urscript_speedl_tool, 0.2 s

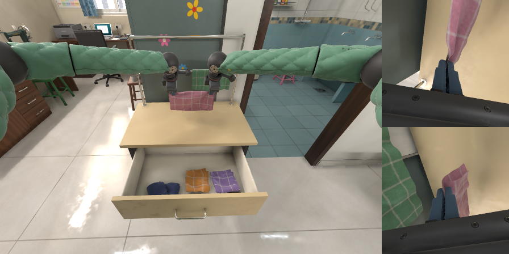R 112 399 785, -2 90 44, 2 44 -90, 2. L -97 400 780, -2 90 44, 3 44 -90, 2. Base. Head 0 39. Camera 1362, 0 64 77, 100 0 0

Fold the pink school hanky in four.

speedl(in_tool([0.023, 0.015, 0.035, 0.00, 0.00, 0.00]), a=5) # right
rq_move(244) # right
speedl(in_tool([0.027, 0.020, 0.031, -0.02, -0.01, 0.00]), a=5) # left
rq_move(255) # left
set_base([0.000, 0.000, 0.00])
set_head([0.00, 0.00])
